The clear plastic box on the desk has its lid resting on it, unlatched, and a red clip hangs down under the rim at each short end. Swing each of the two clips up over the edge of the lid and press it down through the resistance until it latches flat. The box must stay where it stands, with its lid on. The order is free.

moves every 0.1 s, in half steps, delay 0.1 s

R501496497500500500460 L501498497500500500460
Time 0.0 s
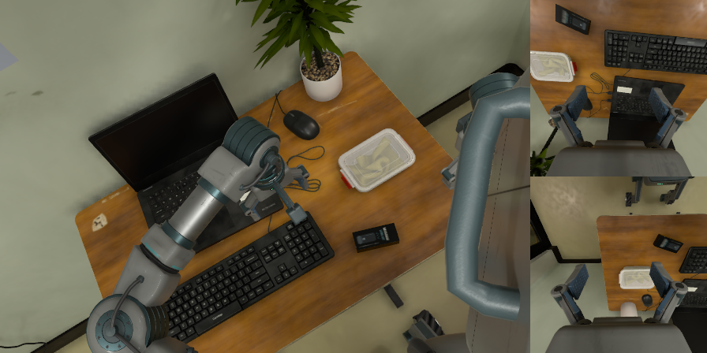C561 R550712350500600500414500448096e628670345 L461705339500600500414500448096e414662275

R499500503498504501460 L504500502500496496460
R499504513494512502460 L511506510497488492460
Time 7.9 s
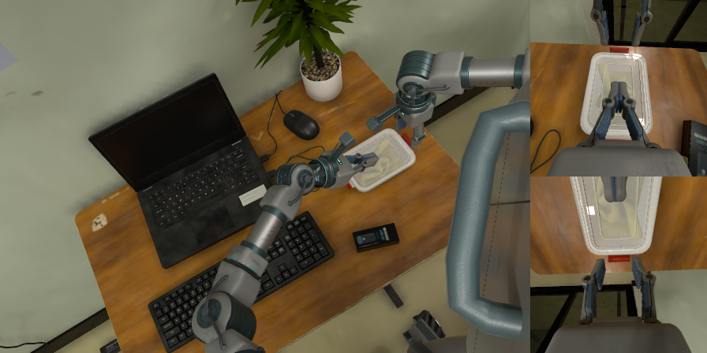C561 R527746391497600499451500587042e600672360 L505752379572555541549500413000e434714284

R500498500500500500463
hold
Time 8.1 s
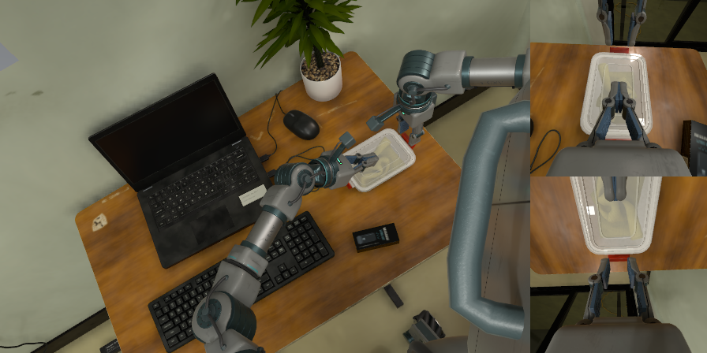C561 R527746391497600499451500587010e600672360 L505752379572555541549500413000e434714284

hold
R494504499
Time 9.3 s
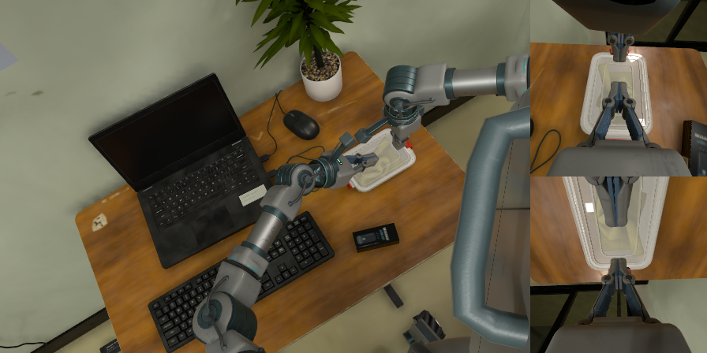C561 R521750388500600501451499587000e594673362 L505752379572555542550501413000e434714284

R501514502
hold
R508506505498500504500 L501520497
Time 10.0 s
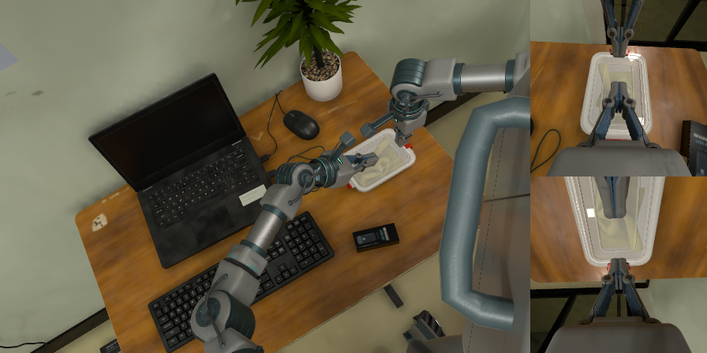C561 R524748390491600495451500587000e601674360 L505752379571557541550500413000e433712284

R476476482481500534500 L496466493
R462486474481500534500 L484470486499500503540
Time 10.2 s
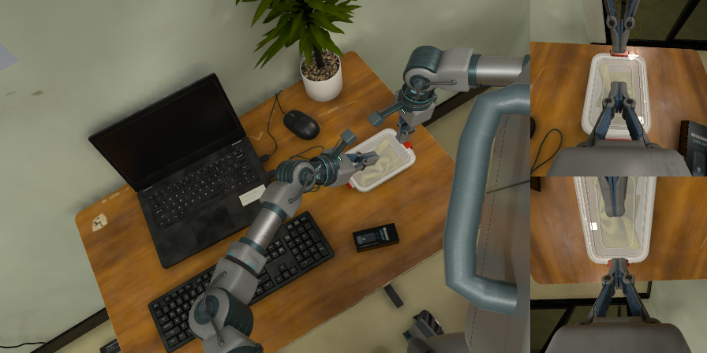C561 R523745389479597488451500587000e605676359 L505749379571557541550500413000e432710284

R454494473481500534500 L470476479498500504540
R457498473481500534500 L455486472496500505540e468482483
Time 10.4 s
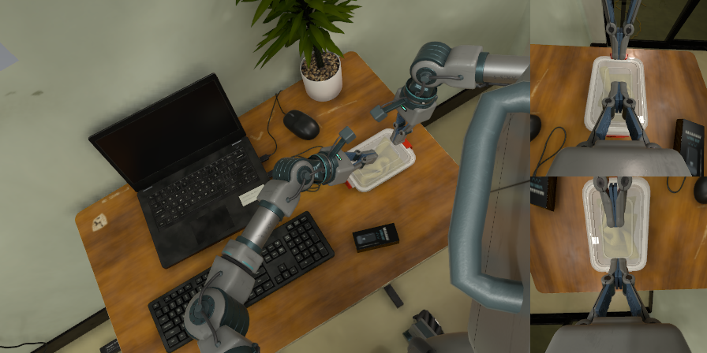C561 R518744387467592481451500587000e606678358 L503746378570558541550500413002e428708283

R463502476482500535500 L444492465496500505540e462482477
R475506483481500536500 L441496464497502507500
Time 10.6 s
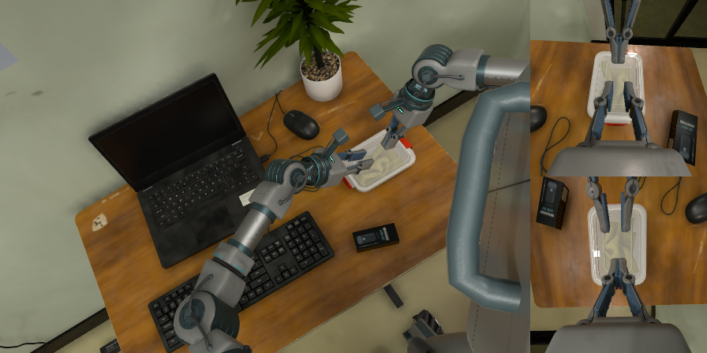C561 R514744384456586475450500587000e607682358 L498745375569560540550500413037e423706280

R488510489481500536500 L445502466495502508500
R497514495481500534500 L454508470494500506500
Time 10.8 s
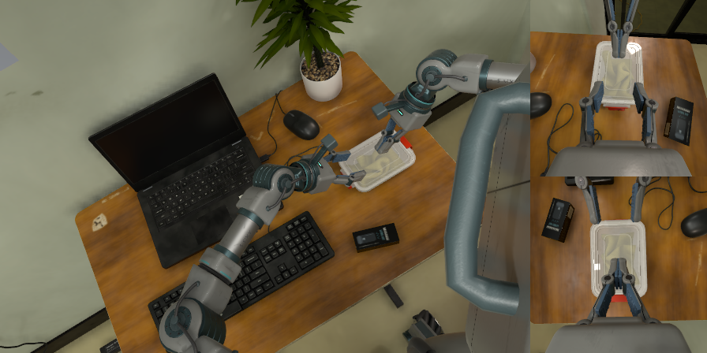C561 R511745382445577468450500587000e608686357 L491745371568563539550500413049e419705277

R501518497483500530500 L462510474496500505500
R502520499487500525500 L470512479
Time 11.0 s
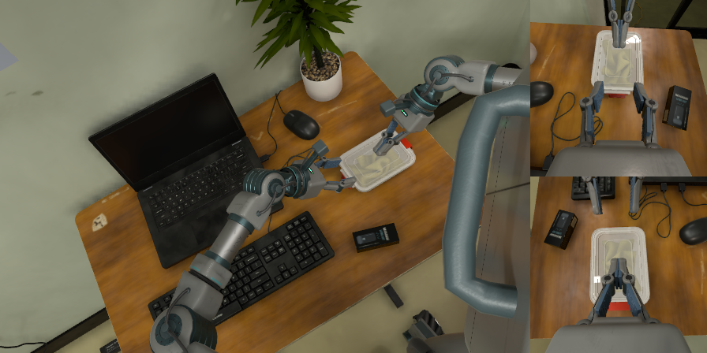C561 R511747382436568463450500587000e609691356 L486746368566565538550500413049e417704274

R502520499492500517500 L479510485499500503500
R502518499495500510500 L484506489499500503500
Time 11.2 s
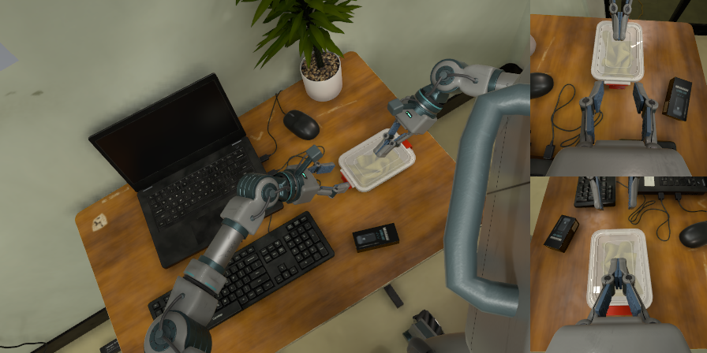C561 R511749383431560460450500587000e610694355 L483747367566566537550500413049e415705272

R501518497 L488502493
R501520494e489506505 L494500494498500501500
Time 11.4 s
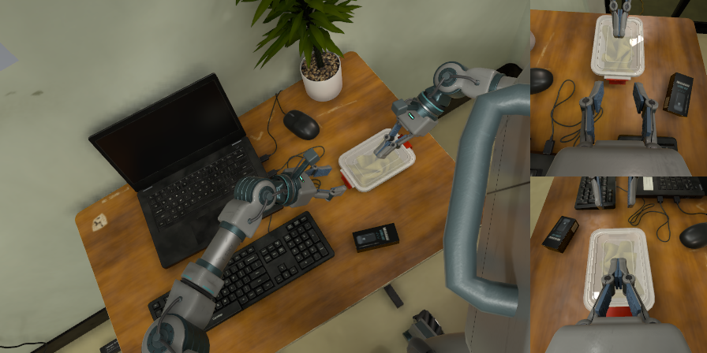C561 R511750383428557459450499587000e609695355 L482748366565566537550500413049e415705272

R500522496
R500522496500500496500 L497502499
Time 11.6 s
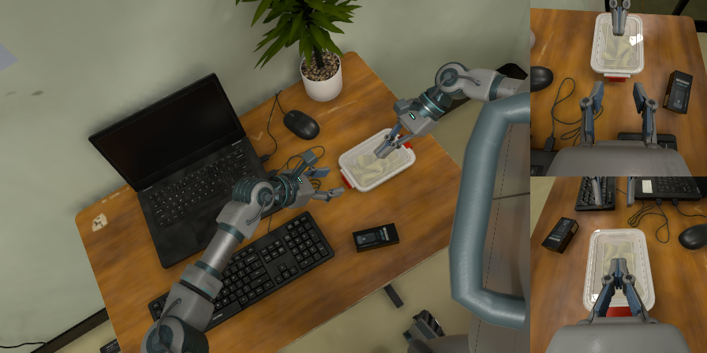C561 R512750383428556460450499587000e609695355 L481748365564567537550500413049e415705272

L498500501
hold
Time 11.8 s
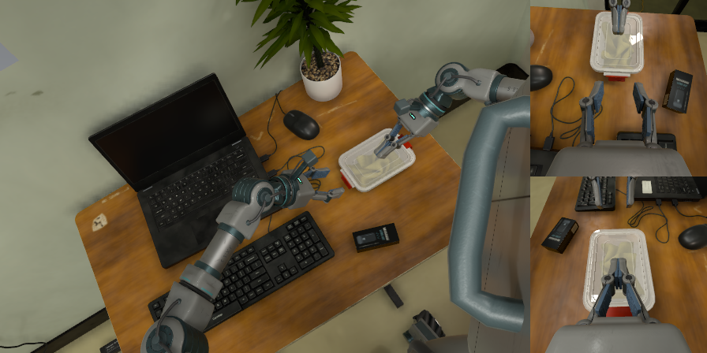C561 R512750383428556459450499587000e609695355 L481748365564567537550500413049e415705272

hold
hold
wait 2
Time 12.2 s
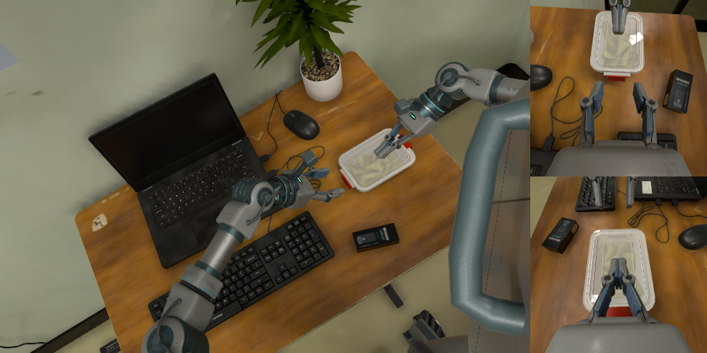C561 R512750383427556459450499587000e609695355 L481748365564567537550500413049e415705272

L499500503
hold
hold
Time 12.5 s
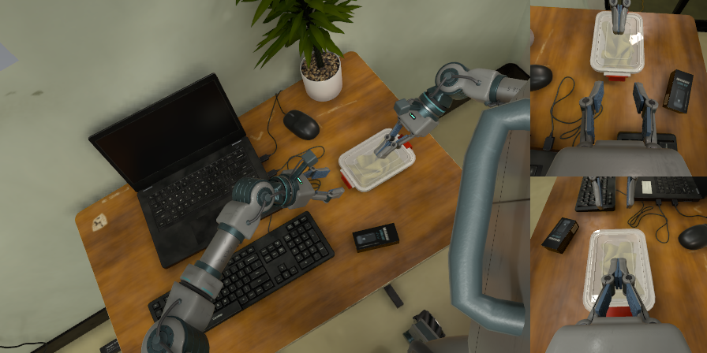C561 R512750383427556459450499587000e609695355 L481749366564567537550500413049e415705272

hold
L502522506499500503500
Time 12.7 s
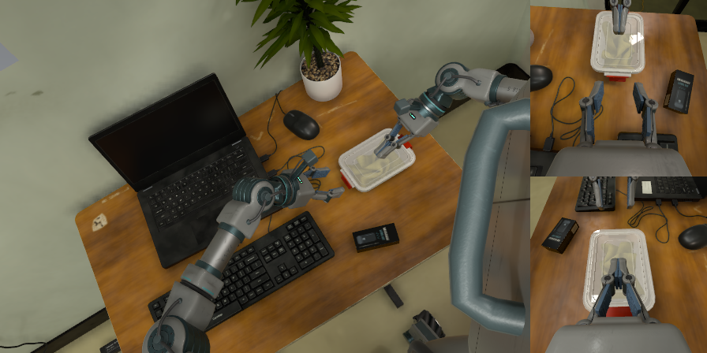C561 R512750383427556459450499587000e609695355 L481749366564567537550500413049e415705272

L507544510498502504500
L514552515498502504500
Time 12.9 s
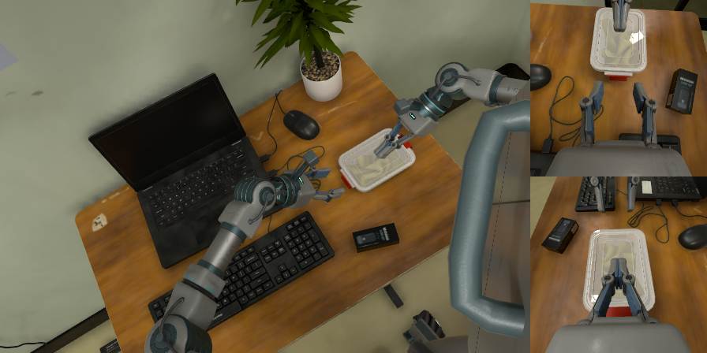C561 R512750383427556459450499587000e609695355 L482753367564568536549500413049e417707274

L518548517498500504500
L518534512
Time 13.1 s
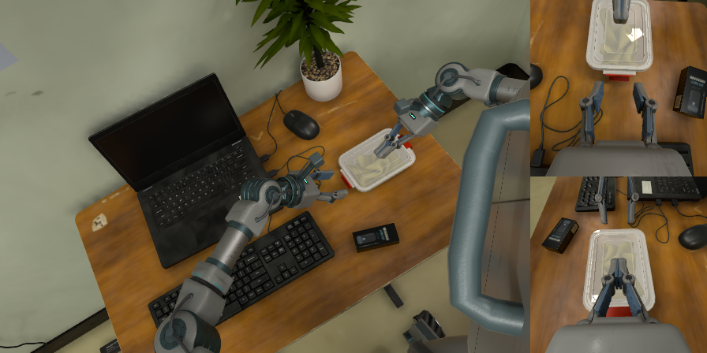C561 R512750383427556459450499587000e609695355 L484759369563569535549500413049e421709276

L513520509
L508508505
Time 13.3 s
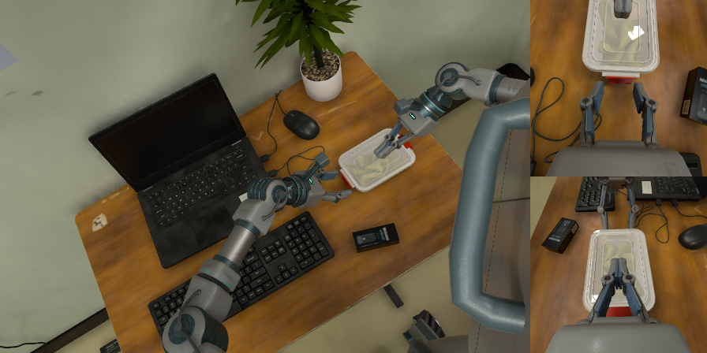C561 R512750383427555459450499587000e609695355 L486761370563570535549500413049e423710277

L504504502
hold
